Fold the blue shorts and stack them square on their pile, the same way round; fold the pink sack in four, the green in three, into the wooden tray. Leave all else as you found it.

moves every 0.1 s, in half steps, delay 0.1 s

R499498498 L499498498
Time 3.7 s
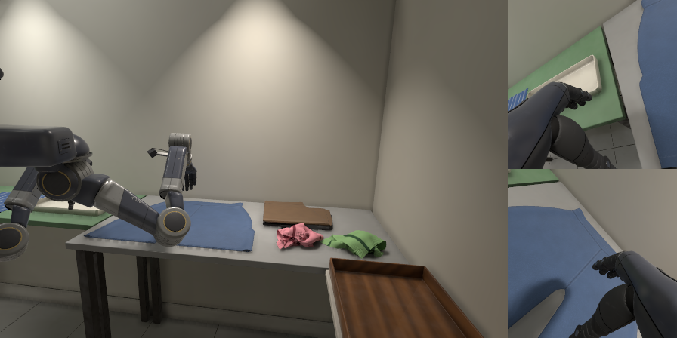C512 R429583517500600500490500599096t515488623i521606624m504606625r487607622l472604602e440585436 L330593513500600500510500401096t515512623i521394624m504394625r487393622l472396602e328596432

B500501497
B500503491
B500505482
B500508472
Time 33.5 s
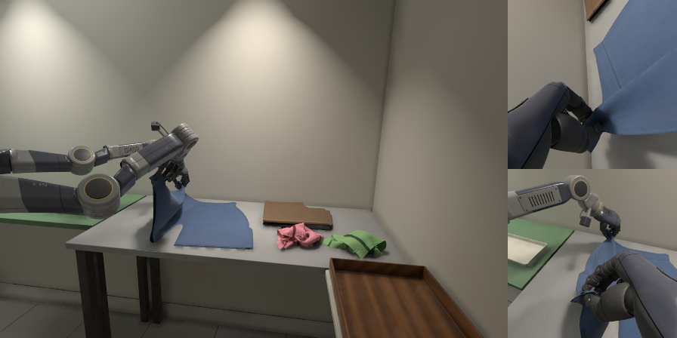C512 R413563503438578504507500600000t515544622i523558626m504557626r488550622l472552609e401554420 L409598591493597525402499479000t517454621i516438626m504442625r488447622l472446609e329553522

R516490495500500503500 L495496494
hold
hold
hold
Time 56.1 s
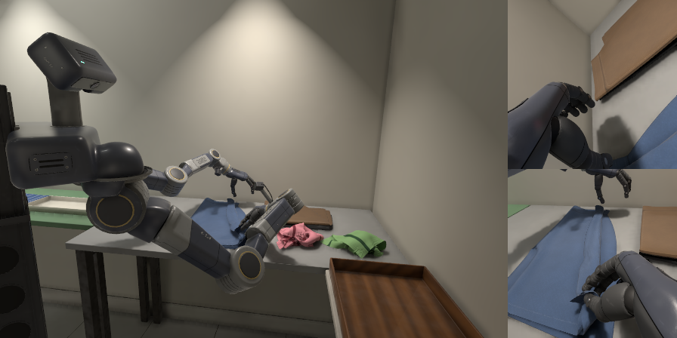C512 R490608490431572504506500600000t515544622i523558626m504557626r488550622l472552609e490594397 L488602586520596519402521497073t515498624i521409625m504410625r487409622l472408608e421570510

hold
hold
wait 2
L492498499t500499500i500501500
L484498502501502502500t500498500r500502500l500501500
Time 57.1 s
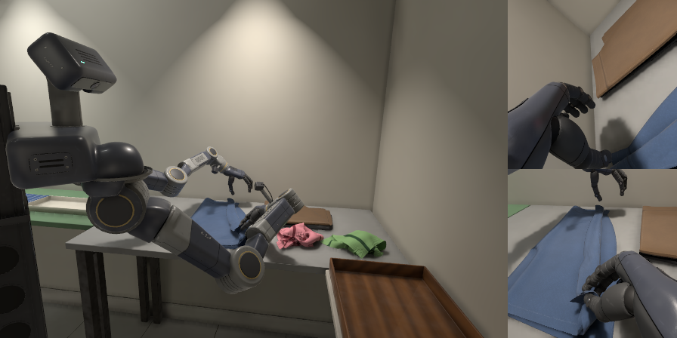C512 R490608490431572504506500600000t515544622i523558626m504557626r488550622l472552609e490594397 L483602587519596520402520499065t515493624i521412625m504412625r487412622l473411609e420572510

L463510510499502506500t500495500i500503500r500503500
L466514508498502504500t500489500i500507500m500504500r500504500l500503500
L472516506498502504500t500498500i500501500m500501500r500503500
L476518505498502504500t500493500i500505500m500504500r500504500l500503500
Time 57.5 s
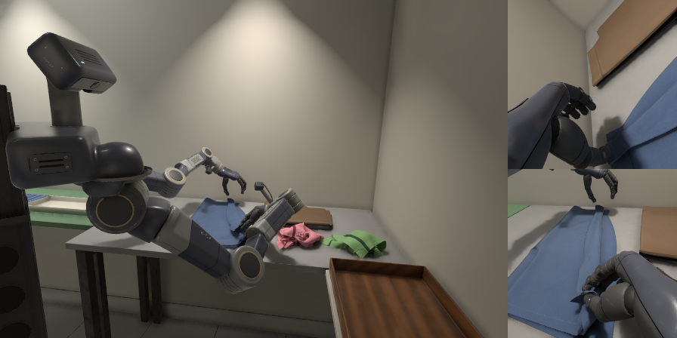C512 R490608490431572504506500600000t515544622i523558626m504557626r488550622l472552609e490593397 L475605589516597518401517500052t515484624i521418625m504415625r487416622l473414610e418573512

L481524504498502504500t500503500i500502500m500504500
L484530505497502502500t500501500i500503500m500504500r500503500l500503500
L486530505497502502500m500503500r500502500
L490526503497502502500m500501500r500502500l500502500
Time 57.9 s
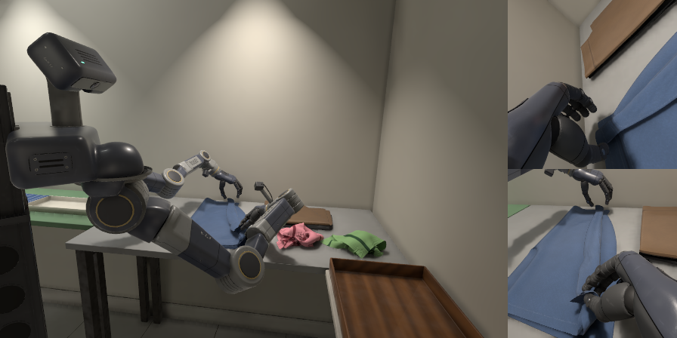C512 R490608490431572504506500600000t515544622i523558626m504557626r488550622l472552609e490594397 L471611591514598516401514501050t515485624i521420625m504420625r487419622l473418610e416574515

L494520499497502502500t500495500i500502500m500501500
L496514498t500499500i500501500m500501500
Lt500501500
L499500498t500502500
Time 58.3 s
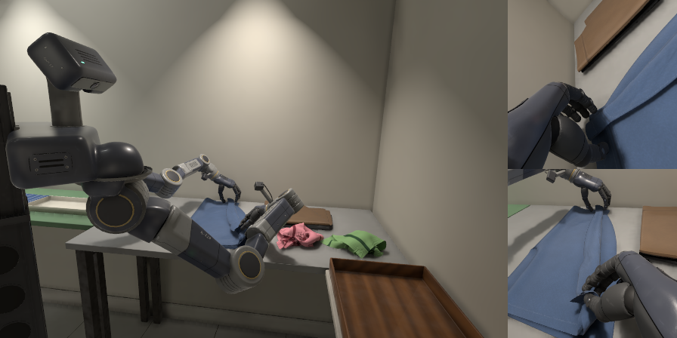C512 R490608490431572504506500600000t515544622i523558626m504557626r488550622l472552609e490594397 L470616591513598514401513502046t515483624i521422625m504421625r487421622l473419610e414575516

hold
hold
Lr500504500l500502500
L500498497t500494499i500503499m500502499r500507500l500506500
L503498498t500497500i500503500m500504500r500503500l500501500
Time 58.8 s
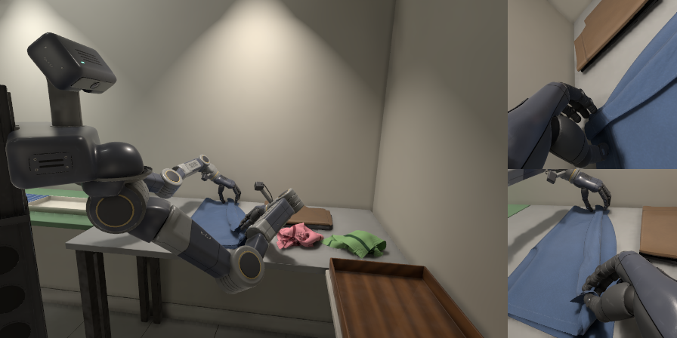C512 R490608490431572504506500600000t515544622i523558626m504557626r488550622l472552609e490593397 L471616591513598514401513502044t515482624i521424625m504422625r487426622l473423610e414575516

L503498498t500493499i500503500m500502500r500503500l500504500
L503496498t501483497i500509499m500505499r500503500l500504500
L503496498t500497500i500504500m500505500r500505500l500503500
L503498498t500500501i500503500l500504500
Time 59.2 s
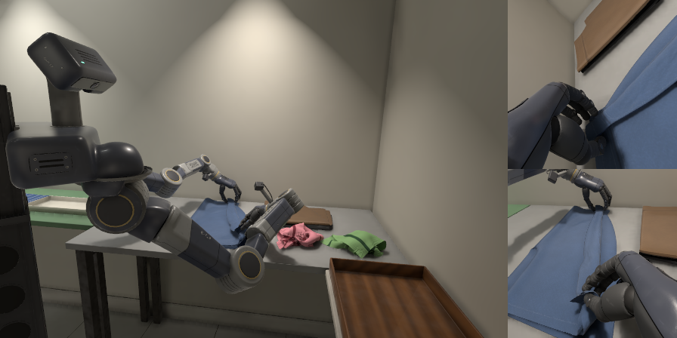C512 R490608490431572504506500600000t515544622i523558626m504557626r488550622l472552609e490593397 L472615591513598514401513502029t515473623i521430625m504428625r487430622l473426610e414574516

Lt499502502i500503501m500504501r500504500
L500498497m500505500l500504500
L503496498t500496500i500504500m500505500r500504500l500505500
L505496496t500495499m500501500r500505500l500506500
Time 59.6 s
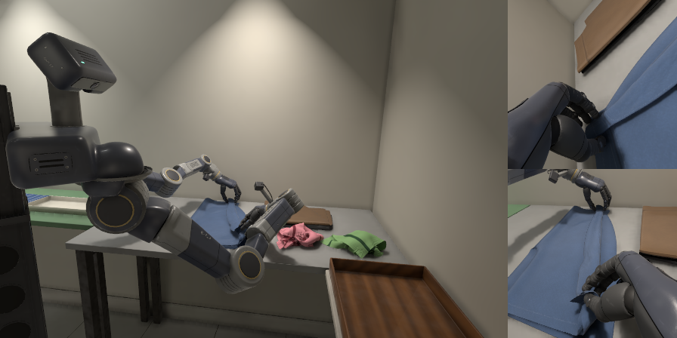C512 R490608490431572504506500600000t515544622i523558626m504557626r488550622l472552609e490593397 L472615591513598514401513502025t515473625i521433626m504433625r487433622l472431610e414573516

L503498498t502481494i500510497m500504498r500505500l500506500
Lt503470488i499516495m500508497r500504500
L500498497t504469486i499518494m500509497
L503498498m500507498r500502500l500502500
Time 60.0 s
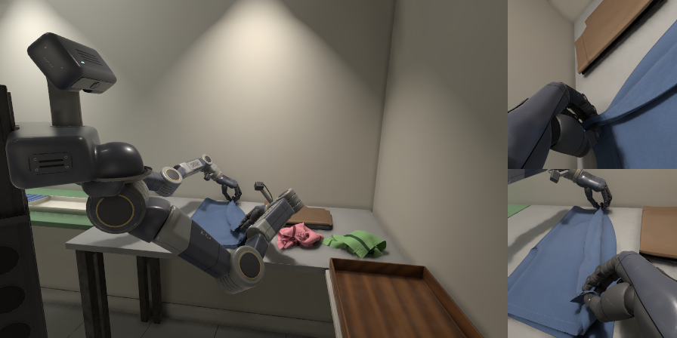C512 R490608490431572504506500600000t515544622i523558626m504557626r488550622l472552609e490593397 L473615591513598514401513502000t516455619i521440624m504439623r487439622l472437610e414573517

L503498498i499516494m500507498r500503500l500503500
L502496499t503479489i499517494m501507498r500503500
L503496498m501508498r500503500l500503500
Lt503478488i500518493r500503500
